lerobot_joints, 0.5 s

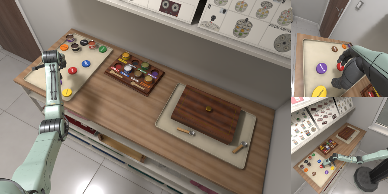R joints -3 50 63 5 -77 -7, 859 72 130, 0 0 -100, 98 18 0, 61, tips 20 16 148, 30 96 150, 8 95 150, -13 48 80. Torso joints 645. Base. Camera 17 -283 1075, 54 -11 -83, -13 -99 5
{"j1.pos": -2.8, "j2.pos": 50.1, "j3.pos": 63.1, "j4.pos": 4.6, "j5.pos": -76.8, "j6.pos": -7.1, "grip.pos": 53, "thumb_x.pos": 19.7, "thumb_y.pos": 16.0, "thumb_z.pos": 148.2, "index_x.pos": 30.3, "index_y.pos": 95.8, "index_z.pos": 149.7, "middle_x.pos": 8.0, "middle_y.pos": 95.4, "middle_z.pos": 149.6, "ring_x.pos": -13.3, "ring_y.pos": 48.2, "ring_z.pos": 79.7, "t1.pos": 645.1, "forward.pos": 0.0, "left.pos": 0.0, "turn_left.pos": 0.0}

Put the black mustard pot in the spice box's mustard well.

{"j1.pos": -2.8, "j2.pos": 50.3, "j3.pos": 62.9, "j4.pos": 4.5, "j5.pos": -76.7, "j6.pos": -7.1, "grip.pos": 53, "thumb_x.pos": 19.8, "thumb_y.pos": 16.3, "thumb_z.pos": 148.0, "index_x.pos": 30.3, "index_y.pos": 96.0, "index_z.pos": 149.7, "middle_x.pos": 7.9, "middle_y.pos": 96.0, "middle_z.pos": 149.6, "ring_x.pos": -13.4, "ring_y.pos": 48.1, "ring_z.pos": 79.8, "t1.pos": 645.1, "forward.pos": 131.3, "left.pos": 3.1, "turn_left.pos": 2.7}
